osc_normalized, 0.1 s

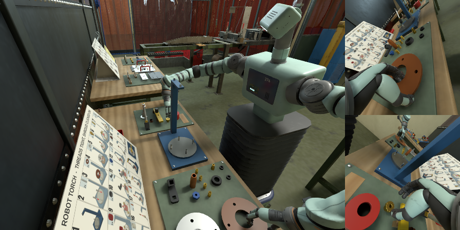R 518 -262 67, 0 0 -100, 33 94 0, 37, tips 13 14 104, 20 64 105, 5 64 105. L 412 435 23, 0 0 -100, -71 70 0, 41, tips 13 -13 104, 20 -66 105, 5 -66 105. Base. Camera 781 569 624, -28 -79 -55, -95 32 1

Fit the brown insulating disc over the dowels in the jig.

[0.000, 0.000, 0.000, 0.000, 0.000, 0.000, 0.09, 0.000, 0.000, 0.000, 0.000, 0.000, 0.000, 0.000, 0.000, 0.000, 0.000, 0.000, 0.021, 0.000, 0.000, 0.000, 0.36, 0.000, 0.000, 0.000, 0.000, 0.000, 0.000, 0.000, 0.000, 0.000, 0.000, 0.000, 0.000]
